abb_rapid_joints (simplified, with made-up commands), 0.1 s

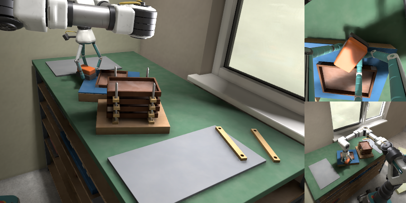R joints 64 82 -61 113 -97 94 -118, 402 -395 858, -5 -6 -100, 85 -52 -1, 36, tips 0 -40 199, 5 16 194, -4 16 194. Torso joints 296. Base. Camera -738 -484 1290, 88 -17 -44, -15 -99 8
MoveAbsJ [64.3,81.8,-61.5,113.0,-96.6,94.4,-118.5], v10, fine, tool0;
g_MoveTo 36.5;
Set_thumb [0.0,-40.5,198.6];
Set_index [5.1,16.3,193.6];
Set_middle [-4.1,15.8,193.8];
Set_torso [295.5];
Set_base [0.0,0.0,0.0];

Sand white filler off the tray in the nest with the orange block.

MoveAbsJ [64.9,79.7,-61.4,111.3,-97.6,96.4,-118.0], v100, fine, tool0;
g_MoveTo 21.6;
Set_thumb [0.0,-3.7,189.1];
Set_index [-3.2,-10.7,184.8];
Set_middle [1.0,-2.1,189.7];
Set_base [0.1,0.1,0.0];
